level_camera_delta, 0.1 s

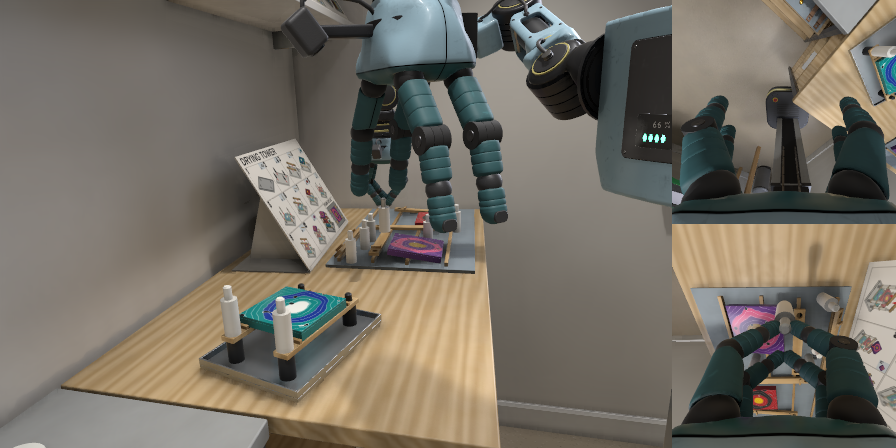R 97 217 996, 0 100 1, -96 0 28, 6, tips 19 -10 131, 19 12 130, -19 5 128, -19 -6 128. L 56 70 341, 0 100 0, -34 0 94, 112, tips 19 66 131, 19 -66 131, -19 -66 131, -19 66 131. Base. Camera 372, -2 26 96, 100 6 0

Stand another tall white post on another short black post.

R471494411499500500494t500512495i500482492m500489495r500511495 L500500500 B500500500
